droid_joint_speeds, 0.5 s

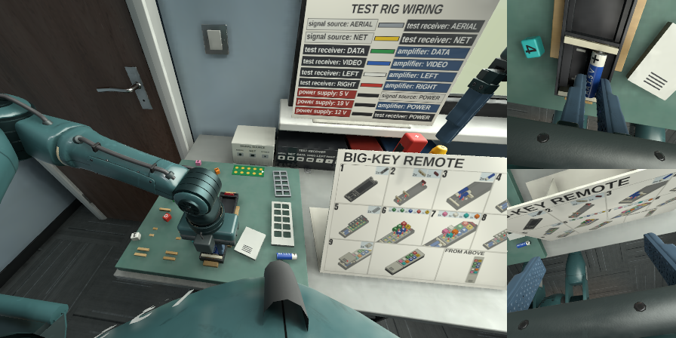R joints 126 63 -93 106 -65 113 -133, 379 -307 346, 1 1 -100, 0 -100 -1, 110. L joints 96 38 -113 134 80 -73 95, 293 121 55, 0 0 -100, -1 -100 0, 13. Torso joints 322. Base. Camera 111 10 495, 72 9 -68, 12 -99 0

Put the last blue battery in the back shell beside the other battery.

[0.00, 0.00, 0.00, 0.00, 0.00, 0.00, 0.00, 0.00, 0.03, 0.01, 0.03, 0.01, 0.05, -0.02, -0.01, 0.74, 0.000, 0.000, 0.000, 0.000]
